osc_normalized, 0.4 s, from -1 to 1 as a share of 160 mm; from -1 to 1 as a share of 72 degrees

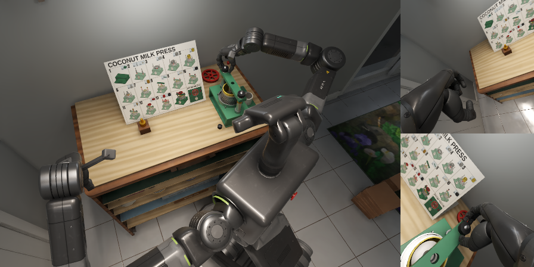R 456 -371 211, 0 -1 -100, 100 -4 0, 35, tips 15 22 124, 24 72 126, 6 72 125, -10 41 64, -22 40 58. L 372 368 321, 0 0 -100, -98 18 0, 21, tips 17 -22 107, 17 -72 108, 6 -43 74, -10 -40 66, -22 -39 60. Base. Camera -56 355 977, 37 -41 -83, -73 -69 1

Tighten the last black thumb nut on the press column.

[0.000, -0.005, 0.006, -0.005, 0.003, 0.553, 0.27, 0.000, 0.000, 0.000, 0.000, 0.000, 0.000, 0.000, 0.000, 0.000, 0.000, 0.001, 0.008, 0.000, 0.000, 0.000, 0.000, 0.000, 0.000, 0.000, 0.000, 0.000, 0.57, 0.000, 0.000, 0.000, 0.000, 0.000, 0.000, 0.000, 0.000, 0.000, 0.000, 0.000, 0.000, 0.000, 0.000, 0.000, 0.000, 0.000, 0.000]
